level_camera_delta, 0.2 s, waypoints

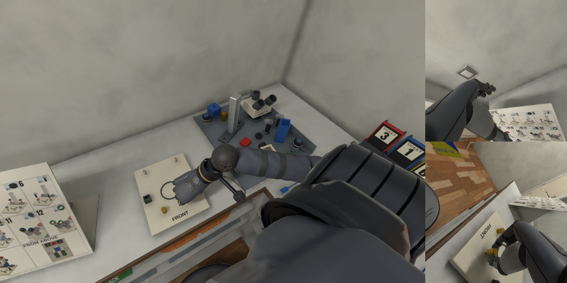R -82 595 256, -21 95 24, -80 -2 -60, 3, tips 15 34 124, 16 59 125, 6 45 62, -10 42 56, -22 42 51. L -475 202 177, 0 100 0, 65 0 -76, 96, tips 15 12 123, 21 -106 124, 4 -106 125, -13 -107 122, -28 -104 102. Base. Head -40 50. Camera 645, 0 77 64, 100 0 0

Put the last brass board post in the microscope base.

R500505500500500500497t500512496i501490497m500500500r500499501l500500500 L500500500 B500500500 E500499
